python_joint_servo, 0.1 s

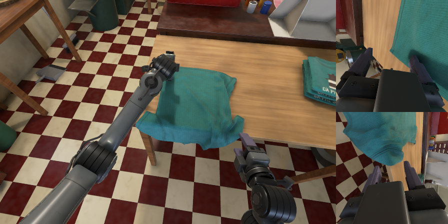R joints -13 13 -17 144 27 -68 -98, 459 -212 825, 86 5 -51, 51 0 86, 55. L joints 51 0 -29 63 -2 -64 -59, 798 79 832, 76 0 -64, -64 0 -76, 89. Torso joints 227. Base. Head 8 58. Camera 229 9 1346, 53 7 -85, 14 -99 0
right.servo_j([-0.227, 0.230, -0.292, 2.507, 0.463, -1.189, -1.704])
right.gripper.move(0.055)
left.servo_j([0.896, 0.003, -0.511, 1.098, -0.039, -1.117, -1.025])
left.gripper.move(0.089)
torso.move(0.227)
base.move(0.000, 0.000, 0.000)
head.move(0.139, 1.011)

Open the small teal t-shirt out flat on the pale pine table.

right.servo_j([-0.261, 0.169, -0.112, 2.512, 0.004, -1.189, -1.387])
right.gripper.move(0.057)
left.servo_j([0.891, 0.006, -0.513, 1.101, -0.039, -1.117, -1.024])
head.move(0.137, 1.011)
